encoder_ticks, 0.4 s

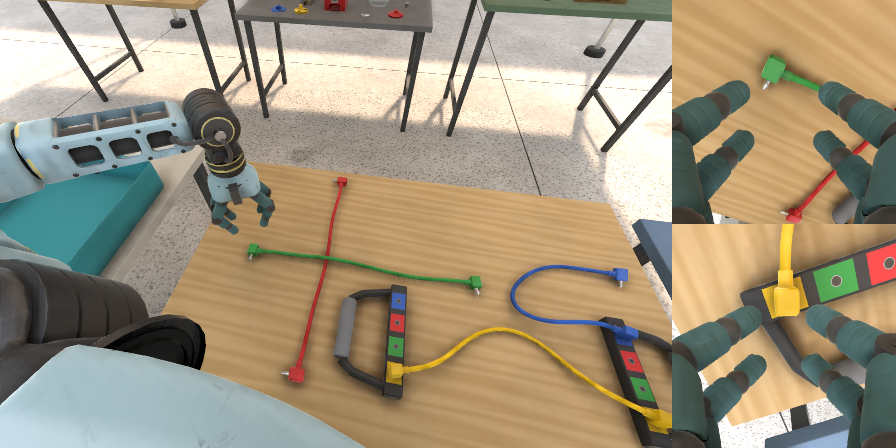R joints 64 86 -80 105 96 -70 13, 411 -392 74, 3 21 -98, 100 4 4, 26, tips 18 -21 131, 19 21 131, -19 20 131, -19 -20 131. L joints 110 94 -117 123 -95 84 -12, 357 385 120, 0 0 -100, 75 -66 0, 41, tips 18 29 131, 19 -29 131, -19 -29 131, -19 29 131. Torso joints 715. Base. Camera 117 38 589, 53 31 -79, 51 -86 0
2779,3026,1143,3238,3136,1249,2201,26,18,-21,131,19,21,131,-19,20,131,-19,-20,131,3295,3119,715,3452,962,3008,1917,41,18,29,131,19,-29,131,-19,-29,131,-19,29,131,715,0,0,2048

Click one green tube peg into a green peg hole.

2779,3026,1143,3238,3137,1249,2201,25,18,-20,131,19,21,131,-19,20,130,-19,-20,131,3258,3105,725,3457,950,2984,1563,41,18,29,131,19,-28,131,-19,-28,131,-19,29,131,715,0,0,2048
